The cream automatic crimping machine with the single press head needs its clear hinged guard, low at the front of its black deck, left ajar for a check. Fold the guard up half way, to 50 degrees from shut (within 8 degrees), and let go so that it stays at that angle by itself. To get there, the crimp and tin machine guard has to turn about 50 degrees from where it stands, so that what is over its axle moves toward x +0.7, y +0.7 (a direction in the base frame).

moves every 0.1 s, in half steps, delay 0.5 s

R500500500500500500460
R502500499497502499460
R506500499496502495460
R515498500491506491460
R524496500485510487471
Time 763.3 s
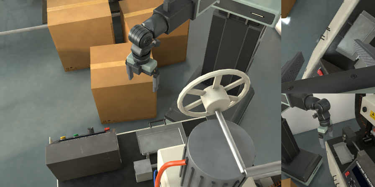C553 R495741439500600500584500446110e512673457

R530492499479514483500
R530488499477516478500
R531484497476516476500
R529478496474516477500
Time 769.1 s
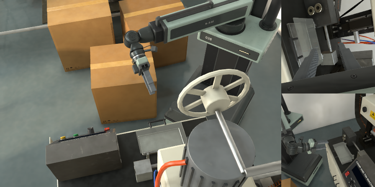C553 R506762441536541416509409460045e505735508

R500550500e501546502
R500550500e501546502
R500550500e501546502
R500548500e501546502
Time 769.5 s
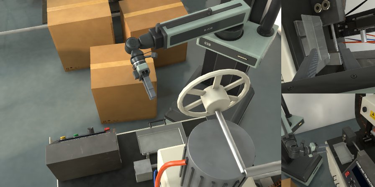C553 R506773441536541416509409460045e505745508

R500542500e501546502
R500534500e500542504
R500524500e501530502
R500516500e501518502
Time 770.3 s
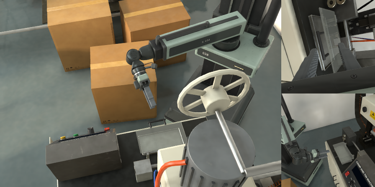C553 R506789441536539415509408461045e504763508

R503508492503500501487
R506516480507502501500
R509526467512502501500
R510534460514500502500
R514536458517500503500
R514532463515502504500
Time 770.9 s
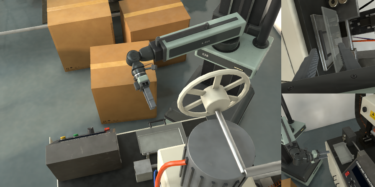C553 R506790441536539415509408461045e505764507

R513524470512502503500
R509520476510500502500
R505514482507500501500
R504510489505500502500
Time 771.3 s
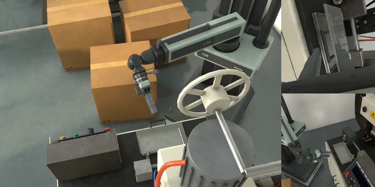C553 R508796434535547419510412453032e507764499

hold
hold
hold
R500500500500500500476
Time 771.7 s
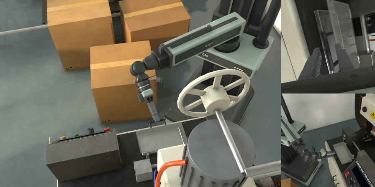C553 R510801428534555423511417446032e509764492

hold
hold
hold
hold
hold
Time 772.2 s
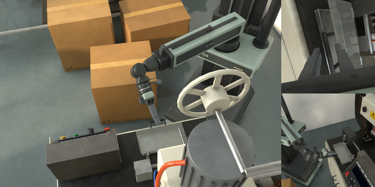C553 R510802427533556424512418444032e509764491

R501498502
R500492500496500500497
R500480500490500498505
R501464497482500495500
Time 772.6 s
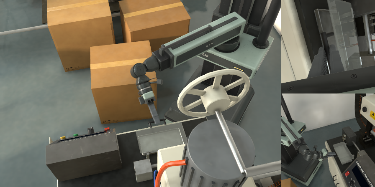C553 R510802427533556424512418444010e509764491

R502452495478500495500
R502442490472500495500
R504438485471500494507
R506438480471500494505
R506438475473498495500
R506442471473498495500
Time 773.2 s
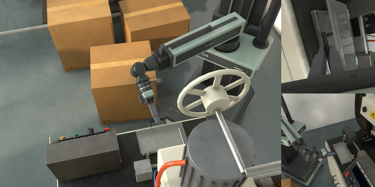C553 R510797427534549420510413451010e509764494

R507444468476500496500
R507448466476500496507
R507456468480500496500
R505464473486498498500
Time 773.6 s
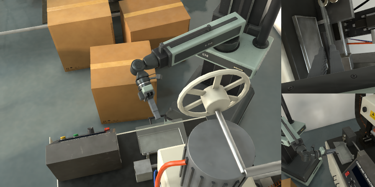C553 R511786424536532412507405468010e509764495

R504474480488500499505
R502482486493500499500
R503490492496500500500
R501494497
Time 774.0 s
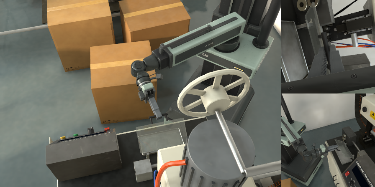C553 R512774417537515408503401485010e509764492

hold
hold
hold
hold
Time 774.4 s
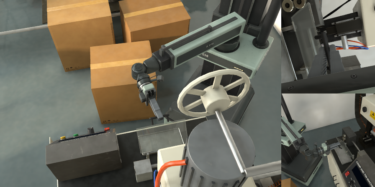C553 R513771414537510408502401490010e510764490

R500498500498500501530
hold
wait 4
R500500504
R496500511
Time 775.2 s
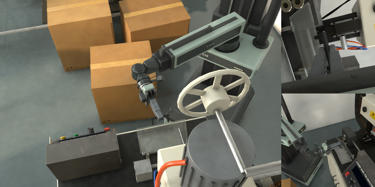C553 R513771414537510408502400490040e510764490

R492500521
R487500534500498500500
R479500551
R472500565
R469500573
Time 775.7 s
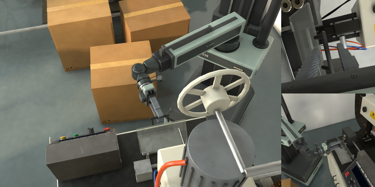C553 R513771415537509408502400491040e509764491

R469500578
R473500567
R481500546
R490500522
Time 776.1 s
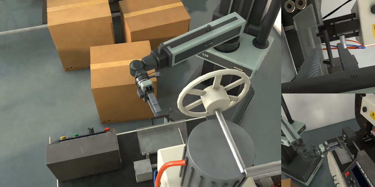C553 R510771423537509408502400491040e506764499

R495500509
hold
hold
hold
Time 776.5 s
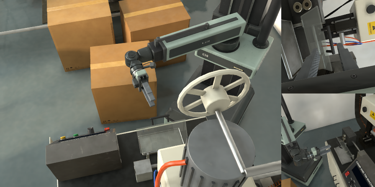C553 R504770438537509408502400491040e502764510

hold
hold
hold
hold
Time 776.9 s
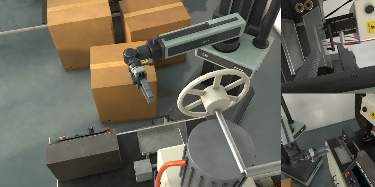C553 R503770439538509408502400491040e501764511

hold
hold
hold
hold
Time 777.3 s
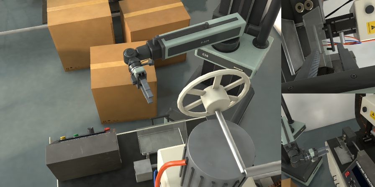C553 R503771439538509408502400491040e501764510

hold
hold
hold
hold
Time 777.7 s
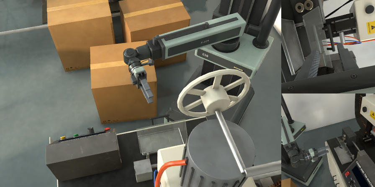C553 R503771439538509408502400491040e501764510

done
